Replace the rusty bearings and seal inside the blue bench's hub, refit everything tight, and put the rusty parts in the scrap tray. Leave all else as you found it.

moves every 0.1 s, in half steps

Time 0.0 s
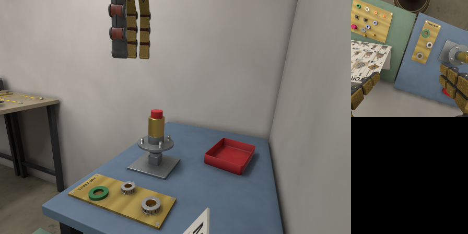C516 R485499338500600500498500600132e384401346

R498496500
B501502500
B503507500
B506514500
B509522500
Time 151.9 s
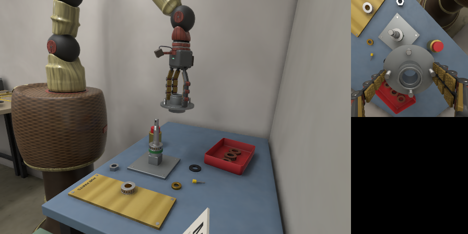C516 R506534430500600501460499592107e428402461

R431470419
R432488423
R447504442
R466512464
R487506483
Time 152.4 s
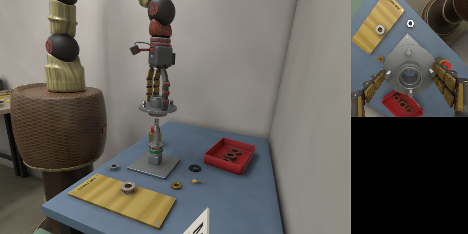C516 R491536412500600501460499592107e421401455

Re512492492
hold
R498486502
R496490501
R496510501
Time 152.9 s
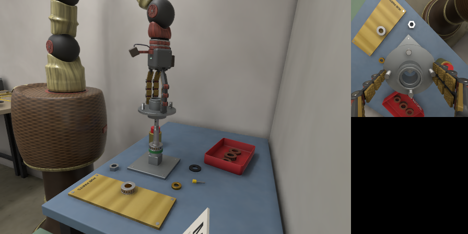C516 R491537412500600500460500592107e422401454

R496536499
R498564502
R500576502
R497574504
R497562504
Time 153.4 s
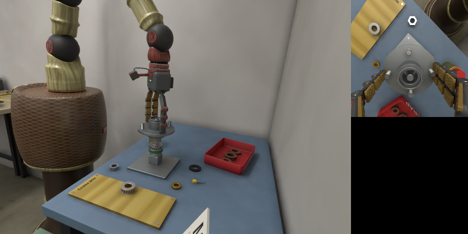C516 R491556411500600500460500592107e430409449

R495540503
R495522503
R498510502
R498514502
R498524502
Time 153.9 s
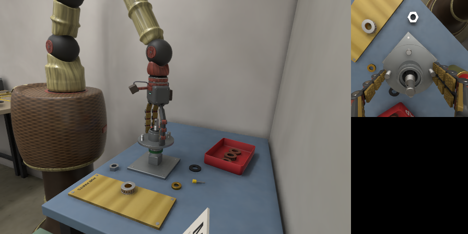C516 R491565411500600500460500592107e435414446

R498528502
R498526502
R497526504
R497528504
R495526503500500500500
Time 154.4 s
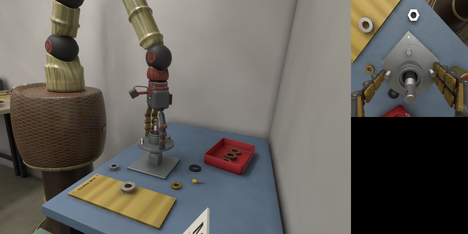C516 R491568411500600500460500592108e437416445

hold
hold
R495516503
R495506503
R495498503
R496500501500500500515
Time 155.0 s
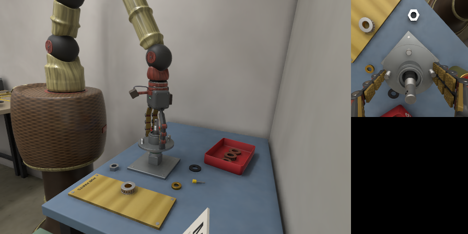C516 R491568411500600500460500591107e436416445

hold
R496498501
hold
R495498503
hold
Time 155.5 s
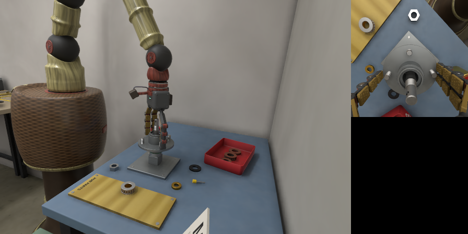C516 R491568411500600500460500591123e436416445

hold
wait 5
R497496504
hold
hold
R500496502
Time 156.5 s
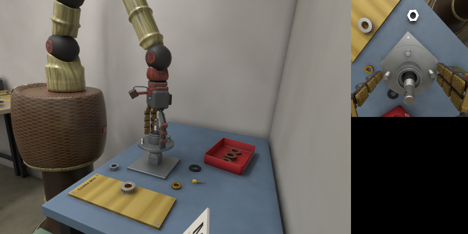C516 R491568412500600500460500591123e436416445

hold
R498482502
R498458502
R498430502
R498408502
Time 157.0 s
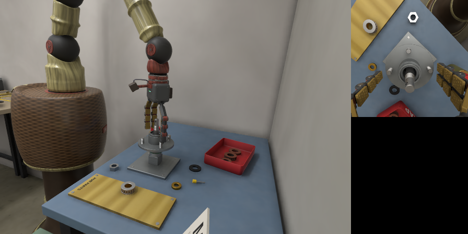C516 R491560412501600500460501591123e432411448

R496398499502500500460
R495394495502500500460
R488410474500500502460
R478434441
R468466417
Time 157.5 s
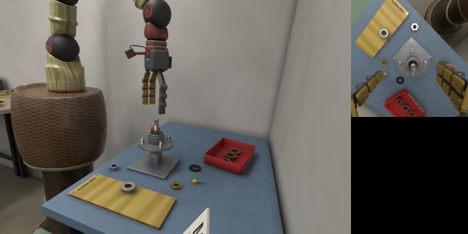C516 R489536406501600500459500591120e421401452

R461492406500500500460
R461516406500500500460
R464538415500502500460
R468558428498502500460
R474574441498500502466
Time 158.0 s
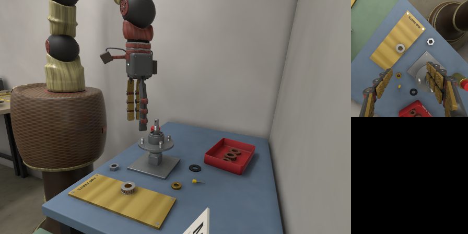C516 R480543382501600501460499592077e421407438

R480586454
R484594465
R486596475
R490598486
R495586493
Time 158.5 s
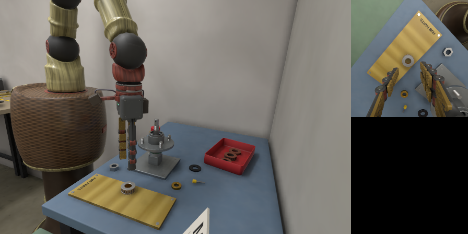C516 R476568372500600501460499592053e429422424

R496566499
R498540502
R497514504498500498500
hold
R498496502
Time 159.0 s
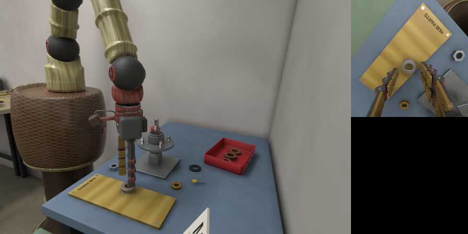C516 R476578372500600501460500592053e431428421

Re511500494
hold
hold
hold
R497496504
hold
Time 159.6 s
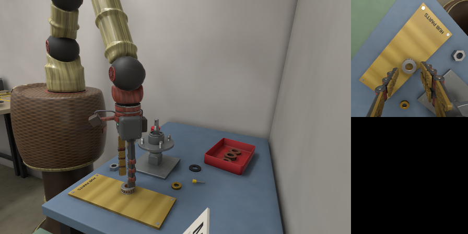C516 R476578372500600500460500592053e432427420

R497496504
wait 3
R496508499
R494520499
R494526501
R498520502498500500500
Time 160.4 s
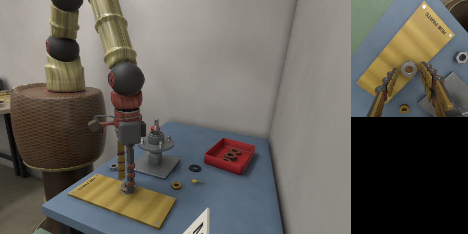C516 R475582371500600501460499592053e433430419

R500508502
hold
hold
R498496502500500500460
R498496502500500500460
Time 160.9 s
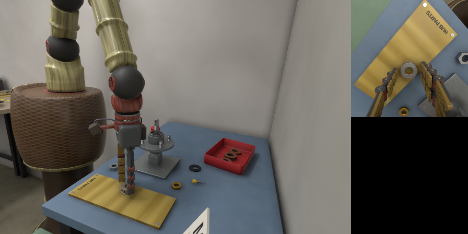C516 R476584371500600500460500591053e433431419

R498496502500500500460
hold
hold
R498496502500500500460
R498496502500500500460
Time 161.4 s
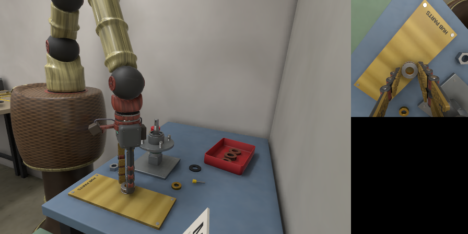C516 R476584371500600500460500591039e433431419

hold
hold
hold
hold
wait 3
R500496500
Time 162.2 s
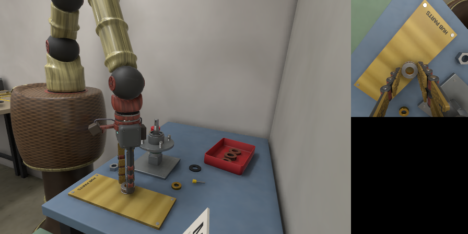C516 R476584371500600500460500591039e433431419

hold
hold
hold
R498472502
R497446504
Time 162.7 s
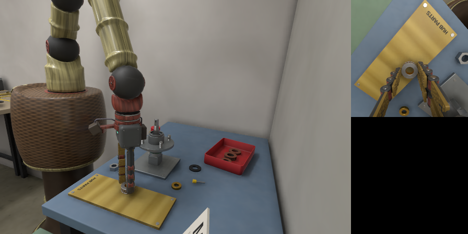C516 R476582371500600500460500591039e433430419

R501416506
R502404514
R507396519
R509400530
R515406541
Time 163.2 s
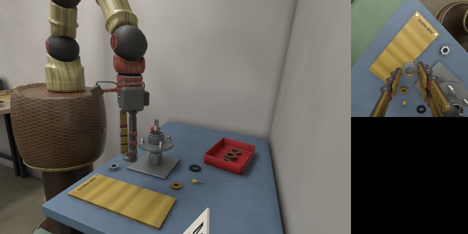C516 R477558375501600499460501591039e426415430

R517412552
R522420563
R526428573
R529442582
R532454587
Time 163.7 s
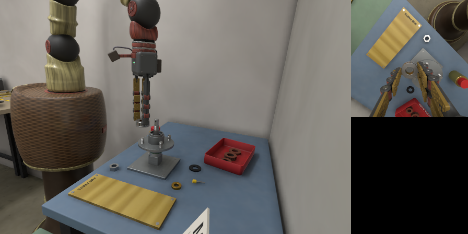C516 R483539392500600499460501592039e421403445

R533472591
R533488589
R525506567
R513516543
R504514521
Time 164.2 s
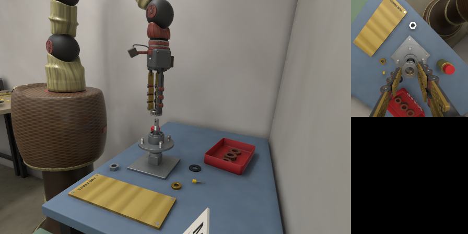C516 R491538411500600500460500591039e422401454

hold
hold
hold
R498504502
R500512502
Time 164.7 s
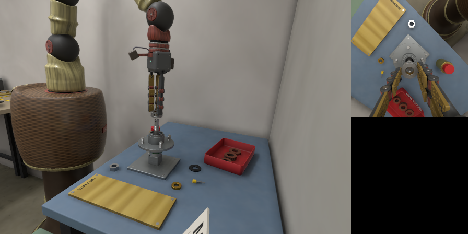C516 R491539412500600500460500591039e423402454

R498522502
R498526502
R498528502
R498528502
R497526504
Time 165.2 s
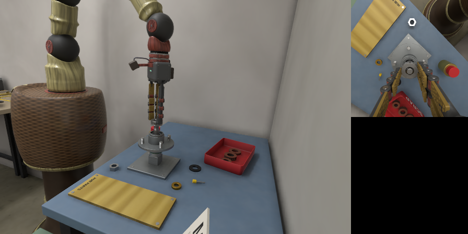C516 R491547412500600500460500591039e427405451

R498522502
R498520502
R498522502
R497524504
R497528504
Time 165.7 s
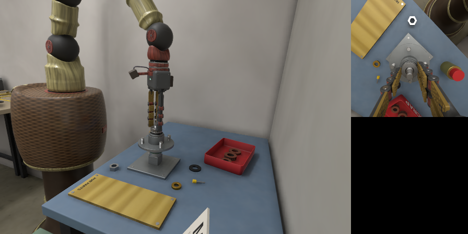C516 R491553412500600500460500591039e430408449

R498528502
R497526504
R497520504
hold
hold
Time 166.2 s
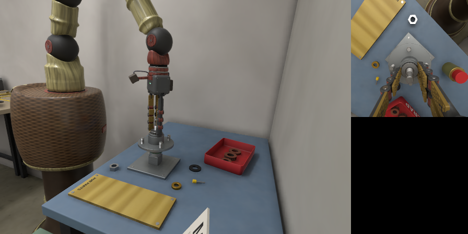C516 R491556412500600500460501591039e432410448

R497508504
R495498503500500500512
R495496503
hold
hold
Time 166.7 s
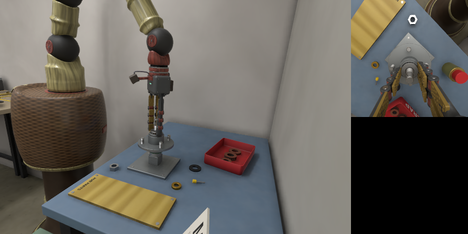C516 R491556412500600500460500591039e431409449

hold
hold
hold
hold
R500468502
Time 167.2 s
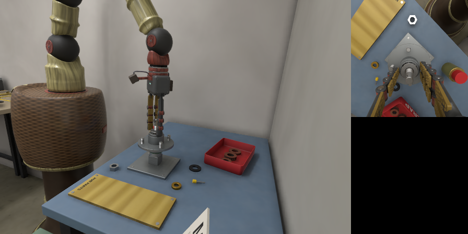C516 R491556412500600500460500591051e431409449

R502436500500500500505
R510410500500498500500
R524408500500494500500
R562434496500488500500
R592474494500482500500
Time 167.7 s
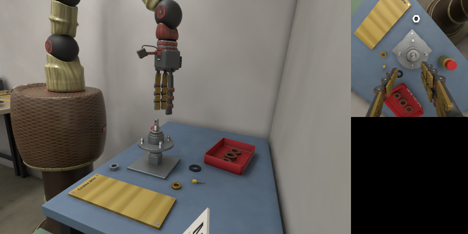C516 R500537411500600500454500589056e426403453

R603520491500480500500
R597548492500478500500
R578572495500476500500
R562584496500474498500
R543596497501474496500
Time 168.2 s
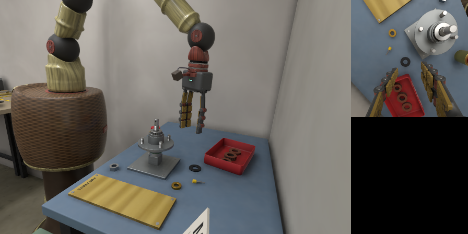C516 R523554409499600501436499577056e446419447

R531604499499476496500
R522608500498478498500
R514606500498480498500
R506586501498486498500
R500560502498490498500
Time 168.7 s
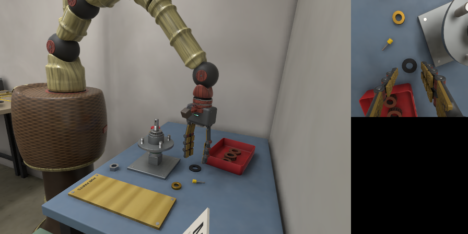C516 R528580409499600500424499565056e459437442

R497528504
R495508503
hold
hold
R498510502
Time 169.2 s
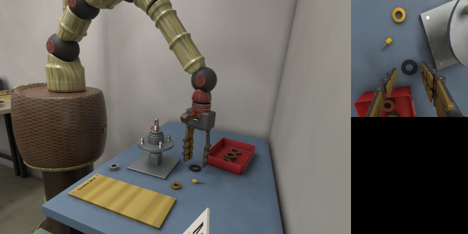C516 R528583409500600500423500563056e460440442

R498522500
R498524502
R500518502
R498508502500500498500
hold
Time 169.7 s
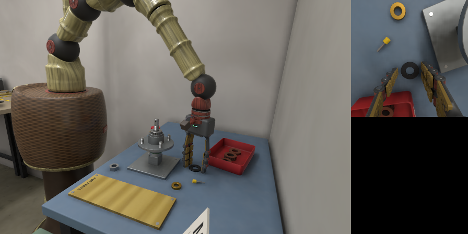C516 R528588408501600500423500563056e461443441

hold
R498496502500500500460
R500496502500500500460
R500496502500500500460
hold
R497496504500500500460
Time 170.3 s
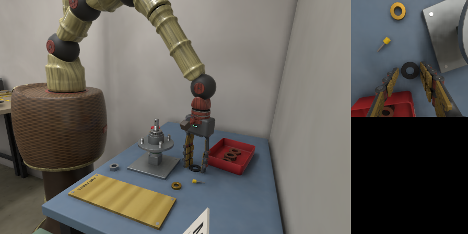C516 R528588408501600500423500563049e461443441

R495498503500500500460
R498498502500500500460
R498498502500500500490
R498498502500500500490
R498498502500500500490
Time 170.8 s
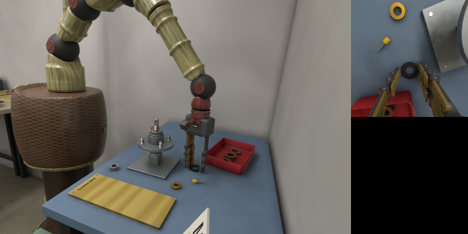C516 R528588409501600500423500563042e461443441

hold
hold
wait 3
R498474502500498500500
R496446501500496500500
R496416501500492500500
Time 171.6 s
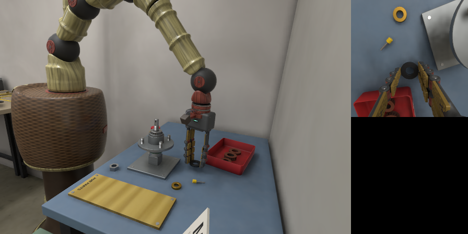C516 R528581409501600500421501562042e460440441

R489402502500488500500
R485396504500484500500
R479396503500480502500
R473400503502478502500
R463402504502478502500
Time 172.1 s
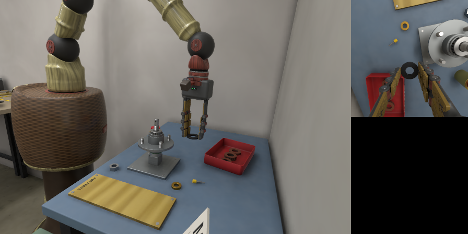C516 R522555409501600500412500547042e449423446

R450408506500478500500
R438416508500478500500
R423432509500478502500
R413448509500480502500
R407474510502482502500
